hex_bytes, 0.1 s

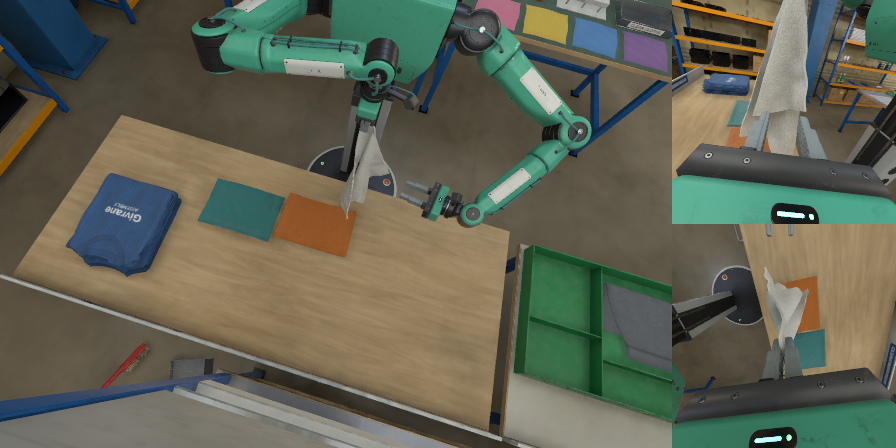R 133 738 580, 0 100 0, -28 0 -96, 4. L 298 956 508, -89 10 44, 44 1 90, 39. Base. Camera 2123, 7 93 37, 100 -8 0

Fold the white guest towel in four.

800800800800800800F21800800800800800800A60800800800
